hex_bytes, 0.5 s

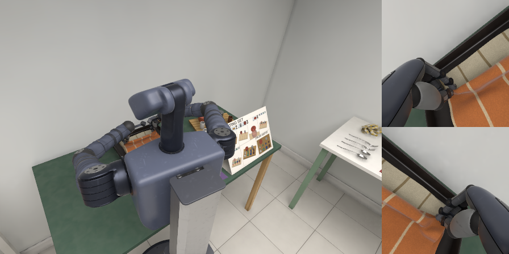R -193 911 1172, -3 100 3, -67 -4 74, 0, tips 16 49 121, 25 49 124, 5 52 125, -10 43 56, -22 42 51. L -350 911 1034, -2 100 2, 61 3 -79, 0, tips 20 -47 122, 29 -53 126, 5 -44 120, -10 -43 56, -22 -41 51. Base. Camera 1760, 4 59 80, 100 -7 0

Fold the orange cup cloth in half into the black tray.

7ED8C78E7800800800FFF8008008008008008008008008008008008008008008008017428D87F67FA7E1FFF800800800800800800800800800800800800800800800800800800
